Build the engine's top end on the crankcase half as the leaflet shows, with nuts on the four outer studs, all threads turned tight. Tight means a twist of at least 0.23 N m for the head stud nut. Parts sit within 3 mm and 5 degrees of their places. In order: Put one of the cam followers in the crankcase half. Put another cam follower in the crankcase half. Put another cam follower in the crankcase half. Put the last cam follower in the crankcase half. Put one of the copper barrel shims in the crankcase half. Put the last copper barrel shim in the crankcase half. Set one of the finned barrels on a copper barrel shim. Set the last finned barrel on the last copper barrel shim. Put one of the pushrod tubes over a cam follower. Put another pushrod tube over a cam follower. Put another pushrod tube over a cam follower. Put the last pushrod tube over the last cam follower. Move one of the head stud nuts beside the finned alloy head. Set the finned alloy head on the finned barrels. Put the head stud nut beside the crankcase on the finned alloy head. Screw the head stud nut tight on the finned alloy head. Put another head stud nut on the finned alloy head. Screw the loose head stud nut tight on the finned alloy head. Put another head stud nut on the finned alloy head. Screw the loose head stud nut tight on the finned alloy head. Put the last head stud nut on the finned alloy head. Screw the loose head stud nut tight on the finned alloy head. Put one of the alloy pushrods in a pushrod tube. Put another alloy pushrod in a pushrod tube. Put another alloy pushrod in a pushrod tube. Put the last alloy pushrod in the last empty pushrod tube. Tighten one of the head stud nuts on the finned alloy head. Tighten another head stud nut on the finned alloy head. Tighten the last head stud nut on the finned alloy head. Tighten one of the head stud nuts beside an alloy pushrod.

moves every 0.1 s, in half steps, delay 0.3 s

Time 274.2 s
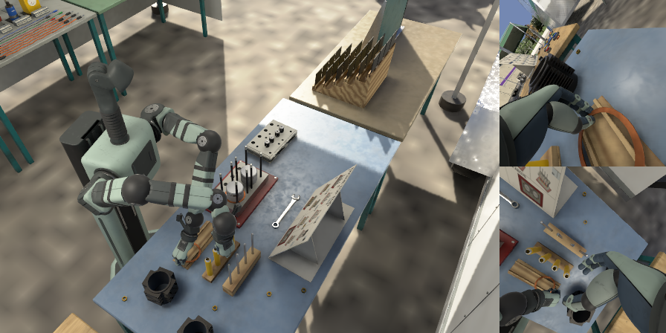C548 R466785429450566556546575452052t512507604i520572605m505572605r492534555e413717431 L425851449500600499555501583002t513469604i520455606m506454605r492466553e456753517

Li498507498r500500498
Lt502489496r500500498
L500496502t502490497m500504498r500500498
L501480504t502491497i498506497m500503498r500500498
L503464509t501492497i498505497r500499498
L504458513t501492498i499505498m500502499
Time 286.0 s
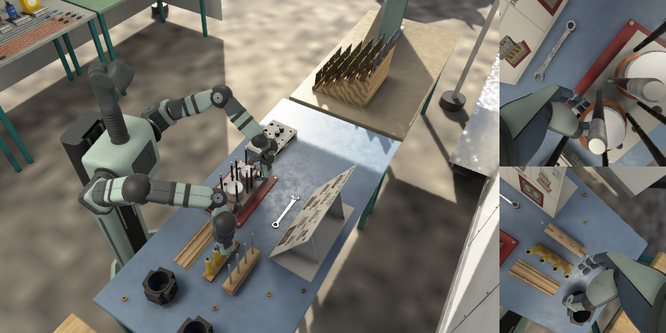C548 R467784430450566556546575452052t512507604i520572605m505572605r492534555e413717431 L499829542440569540443428539028t512481605i520441606m505439605r492466556e466734560

L498508500502500502500t501513499i500489499m501487499
L505504497t501511499i500494500m500494500
L507494495t501506499m500499500
L505482495t499500500
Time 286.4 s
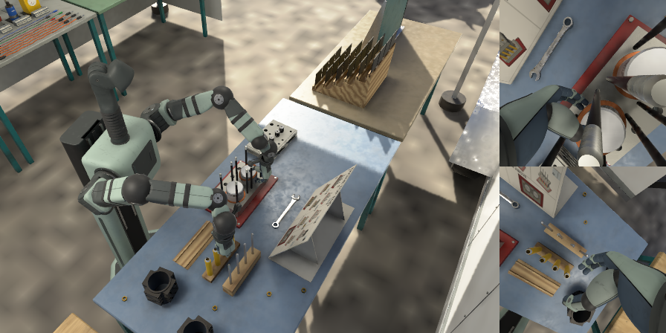C548 R466784430450566556546575452052t512507604i520572605m505572605r492534555e413717431 L498831542439568541445426539048t512490605i520430605m506429605r492466556e467735559

L503464496t500497500
L498446500
L496440499
L498446500
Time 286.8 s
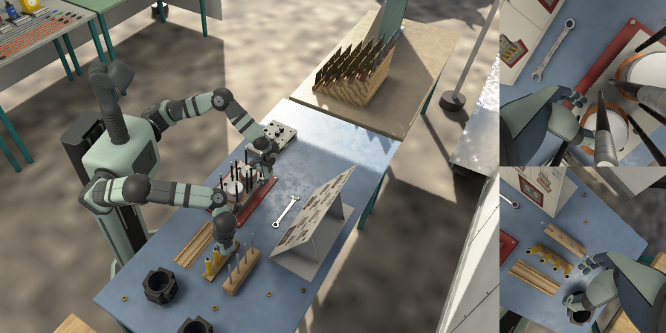C548 R467784430450566556546575452052t512507604i520572605m505572605r492534555e413717431 L500827541439567541445426538055t513495604i520428606m506428605r492466556e466734557

L498462502
hold
hold
L498500500
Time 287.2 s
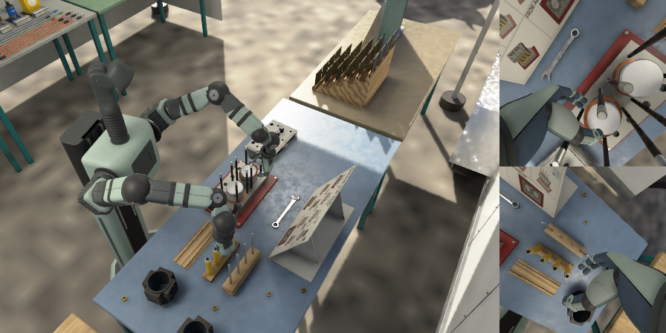C548 R466784430450566556546575452052t512507604i520572605m505572605r492534555e413717431 L500816541439568541445426539053t513493604i520428606m506428605r492466556e463727557

hold
L498488500
L498468502
L498450502
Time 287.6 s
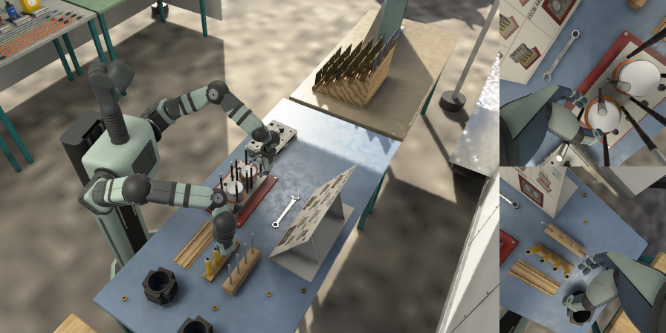C548 R467784430450566556546575452052t512507604i520572605m505572605r492534555e413717431 L500816541439567541445426539053t513493604i520428606m506428605r492466556e463727557

L496444499
L496442499
L498440500
L493446503498500500500t500495501i500503500m500504500
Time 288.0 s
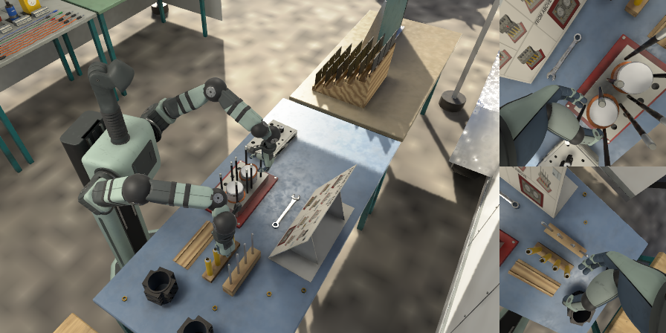C548 R467784430450566556546575452052t512507604i520572605m505572605r492534555e413717431 L500807541439567541445426539053t513493604i520428606m506428605r492466556e460722557

L487458508498500498500t500494501i500504500m500505500
L484492512495500493500t500495500i500504500m500505500
L486542510492500487500t499500500i500500499m499500500
L490574509489500482500t500493499i500504499m499504499r500500499
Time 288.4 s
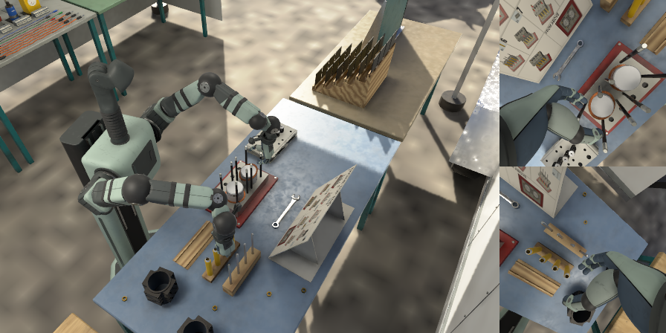C548 R467784430450566556546575452052t512507604i520572605m505572605r492534555e413717431 L499796541439568541444427539047t513490605i520430606m506431605r492466556e455716557

L495582503489500482500t499500500i500501500m500502500r499500500e521534556
L498570500490500484500t500496500i500503501m500503500r500500499
L496550499492500488500t500502500i500501500m500500501r500500501
L494528499495500493500t500501500i500501500
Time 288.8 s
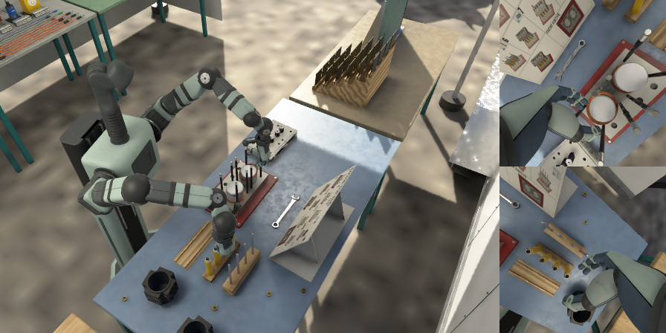C548 R466784430450566556546575452052t512507604i520572605m505572605r492534555e413717431 L498809543448578535436437544039t513485604i520434605m505434605r492466555e457719570

L496510499
hold
hold
L498510502498500500500r500500499
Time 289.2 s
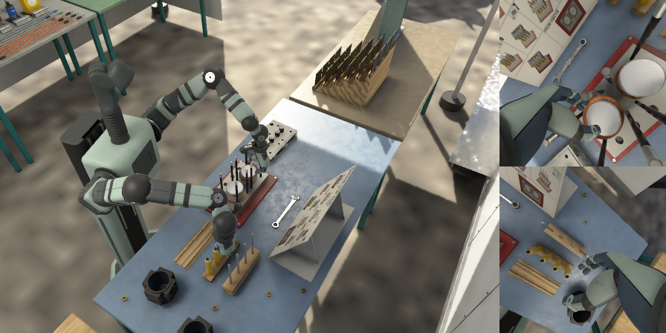C548 R467784430450566556546575452052t512507604i520572605m505572605r492534555e413717431 L498817542452582532433443546040t512487604i520434605m505434606r492466556e459722574

L496520501
L496522501
L498516502
L498512502
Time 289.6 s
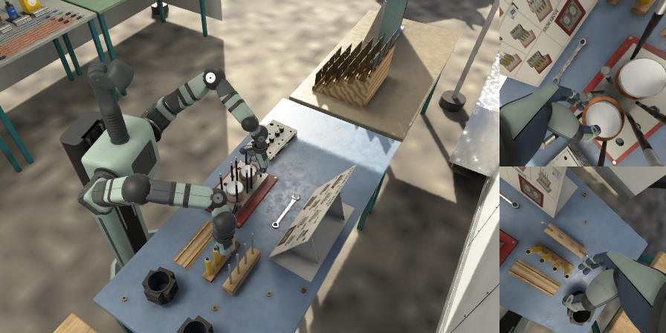C548 R467784430450566556546575452052t512507604i520572605m505572605r492534555e413717431 L497819542453582532433443547040t512487604i520434605m505434606r492466555e460723574

L498510502
L498508500
L498506500
L496508501m500498500
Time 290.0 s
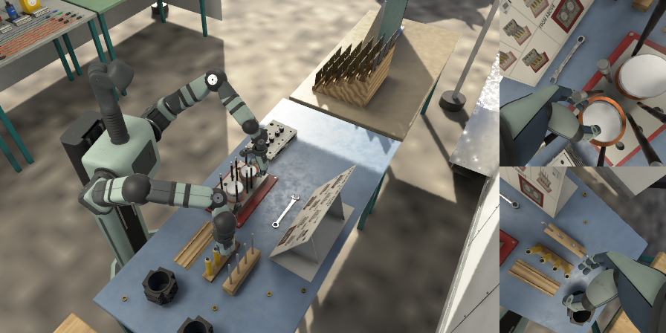C548 R467784430450566556546575452052t512507604i520572605m505572605r492534555e413717431 L497823543453582532433443547040t512487604i520434605m505435606r492466555e461725574

L496510501
L500510498m501496501
L505506497m501494502
L505492497m501491502
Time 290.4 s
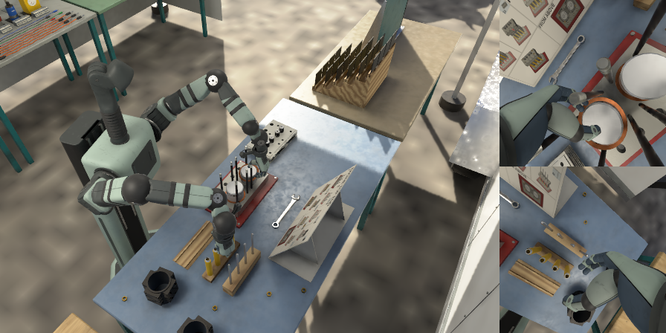C548 R466784430450566556546575452052t512507604i520572605m505572605r492534555e413717431 L498824542453583531432444547038t512487604i520434605m505438604r492466555e461726574

L504476499m501490502
L502462500m500493501
L496454499m499500500
L496454499m499503500
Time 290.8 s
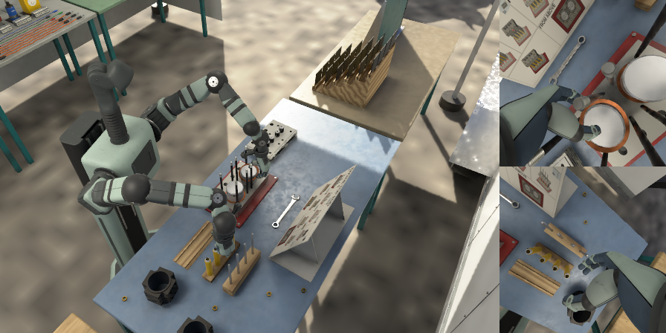C548 R467785430450566556546575452052t512507604i520572605m505572605r492534555e413717431 L499822542453582532432443547041t512487605i520435605m506432605r492466555e461725573

L496460499m500504500
L498476500
hold
hold
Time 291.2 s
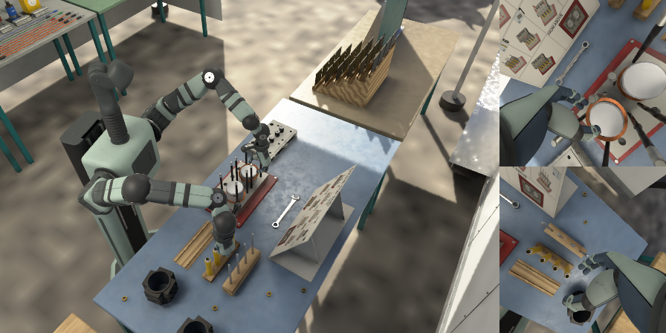C548 R466784430450566556546575452052t512507604i520572605m505572605r492534555e413717431 L499813542453582532432443547041t512487604i520435605m505433606r492466555e458720573

hold
L496476499
L496452499
L498438502
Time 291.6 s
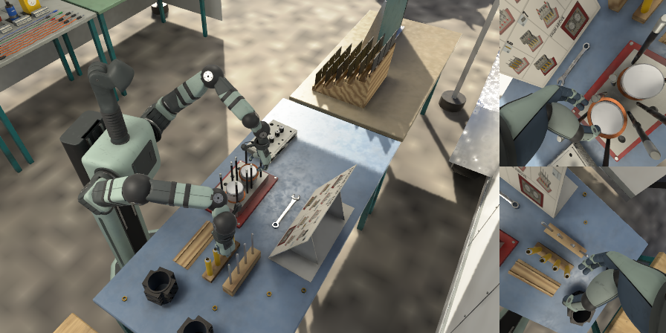C548 R467784430450566556546575452052t512507604i520572605m505572605r492534555e413717431 L499812542453582532433443547040t512487604i520435605m506434606r492466555e458720573

L498436502500498500500
L498440500500494500500
L498448500500490500500
L498456502500480500500
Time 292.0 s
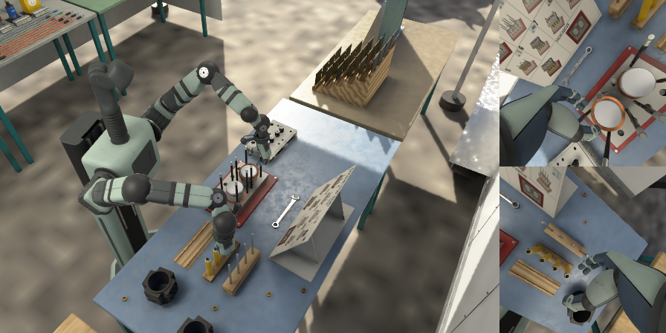C548 R466784430450566556546575452052t512507604i520572605m505572605r492534555e413717431 L499800542453582531432443547040t512487604i520435605m506434606r492466555e453714573

L497462504500470500500
L496470510500466500500
L493478517500466500500
L489488527500464500500e498504524
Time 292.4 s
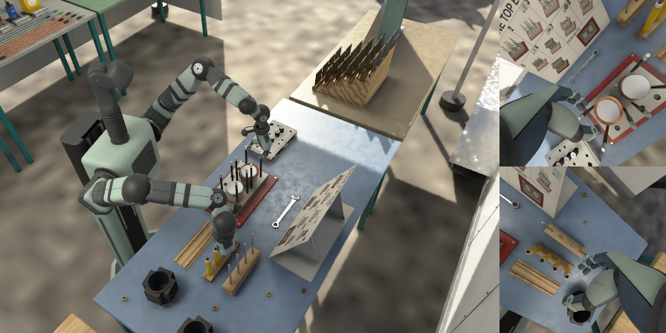C548 R467784430450566556546575452052t512507604i520572605m505572605r492534555e413717431 L499790542449582524426443536040t512487604i520435605m506434606r492466555e449710573

L486496534502464500500
L486502536500466500500
L488506533500466500500
L490516523500466500500
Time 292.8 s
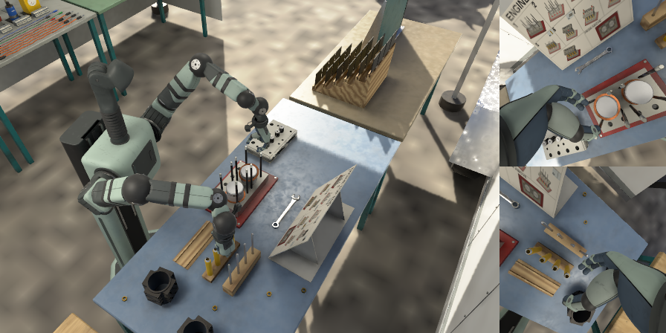C548 R466784430450566556546575452052t512507604i520572605m505572605r492534555e413717431 L497787547444582509419443514040t512487604i520435605m506434606r492466555e447710579

L494524511502466500500
L497530506502466500500
L495536503500464500500
L495536503500464500500
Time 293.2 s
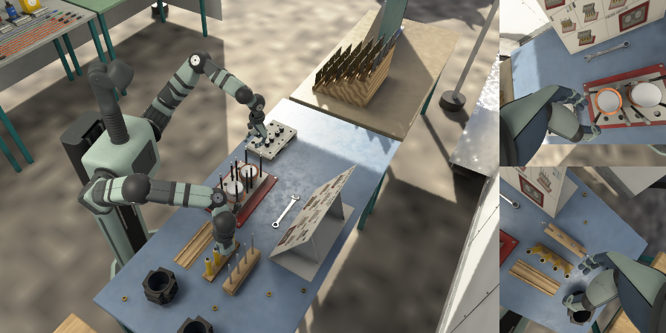C548 R466784430450566556546575452052t512507604i520572605m505572605r492534555e413717431 L496791551443582494418443493040t512487604i520435605m506434606r492466555e447712585

L495534503500466500500
L496534501500466500500
L496536501500466500500
L496536501500466500500
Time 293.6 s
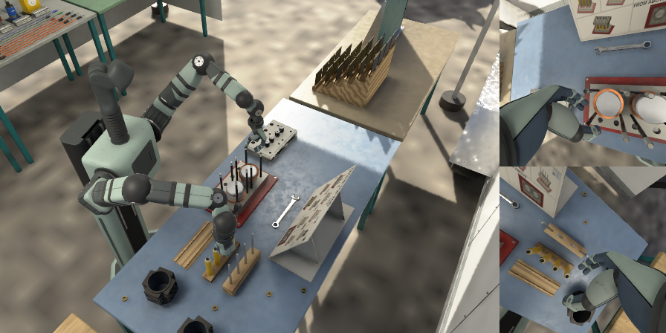C548 R467784430450566556546575452052t512507604i520572605m505572605r492534555e413717431 L496799552447582479423443471040t512487604i520435605m506434606r492466555e449716588

L496534501500464500500
L495536503500464500500
L495534503500466498500
L496534501500468500500
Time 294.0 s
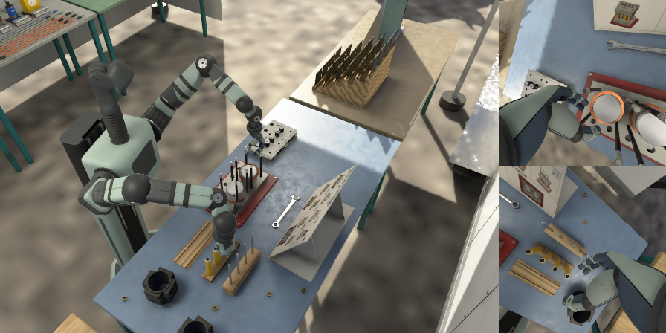C548 R467784430450566556546575452052t512507604i520572605m505572605r492534555e413717431 L496807551454582465434442451040t512487604i520435605m506434606r492466555e452721591

L496530499500470500500
L496524501500474500500
L496516501500482500500
L496508499
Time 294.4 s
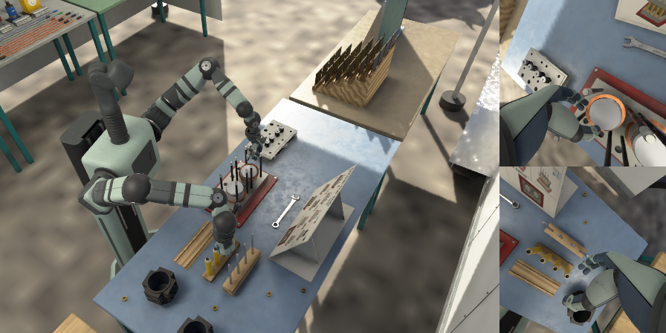C548 R467784430450566556546575452052t512507604i520572605m505572605r492534555e413717431 L496815552464582455449442437040t512487604i520435605m506434606r492466555e454725593

hold
hold
hold
hold
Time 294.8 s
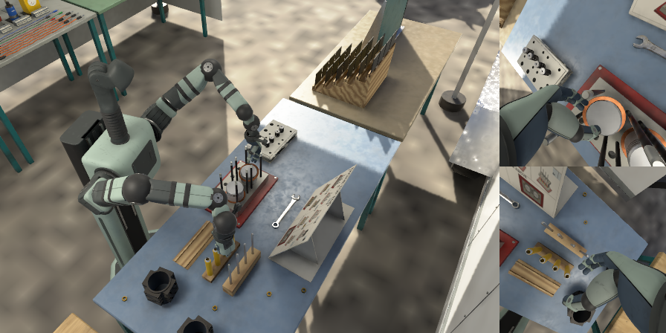C548 R467784430450566556546575452052t512507604i520572605m505572605r492534555e413717431 L495817552468582452454442433040t512487604i520435605m506434606r492466555e455726593

L498510498
L500520498
L500520498
L500514498500500498500
L498512500
L496510499
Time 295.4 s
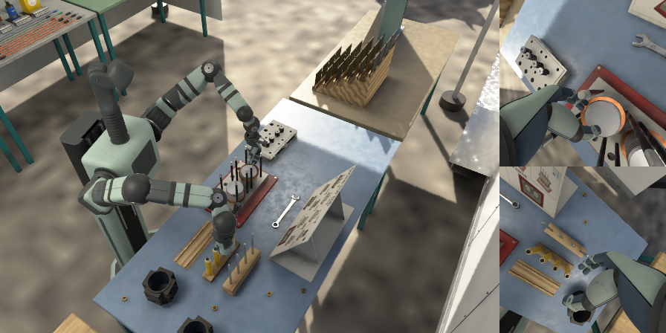C548 R467784430450566556546575452052t512507604i520572605m505572605r492534555e413717431 L496820551467581452454442433040t512487604i520435605m506434606r492466555e456728592

L498506500
L498506500
L498508500
L498508502
